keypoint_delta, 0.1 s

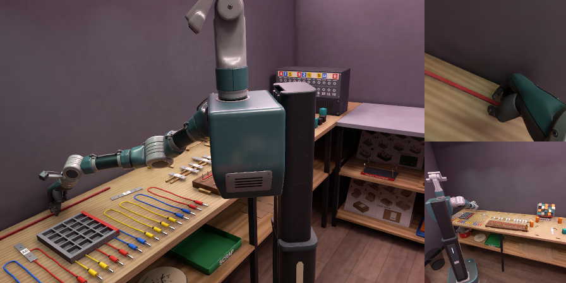R -655 655 1139, -18 96 -22, -76 1 65, 9, tips 15 29 125, 15 63 126, 7 44 74, -10 40 66, -21 39 60. Base. Camera 670, -2 34 94, 100 6 0

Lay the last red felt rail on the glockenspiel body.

R500503500499501503506501497t500501499i500502500m500500500l500500500 B500500500
